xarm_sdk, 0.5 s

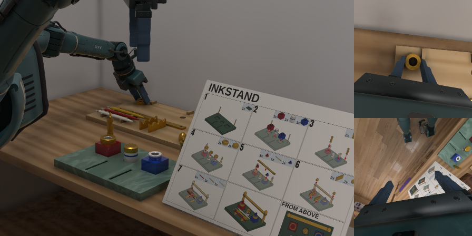R 332 -117 401, 0 0 -100, 0 100 0, 110. L 448 785 35, 44 29 -85, 55 -84 0, 40. Base. Camera 213 -1132 613, 17 93 -32, 98 -17 3
right.set_servo_cartesian([332.1, -117.3, 401.2, -180.0, 0.0, -180.0])
right.set_gripper_position(850)
left.set_servo_cartesian([448.1, 784.6, 35.2, -179.9, -31.9, 33.0])
left.set_gripper_position(307)
base.move(0.0, 0.0, 0.0)

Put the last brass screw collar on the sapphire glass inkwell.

left.set_servo_cartesian([446.1, 745.0, 65.5, -180.0, -31.4, 26.2])
left.set_gripper_position(230)
